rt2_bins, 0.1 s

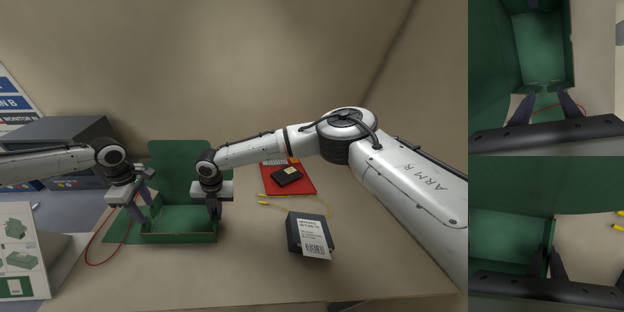R 472 -7 46, 0 1 -100, -17 -98 -1, 16. L 509 229 89, 1 0 -100, -99 15 -1, 56. Base. Camera 152 -17 575, 77 -14 -62, -18 -98 0

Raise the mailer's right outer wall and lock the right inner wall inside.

0 128 128 128 128 128 128 239 128 128 128 128 128 128 140 128 128 128
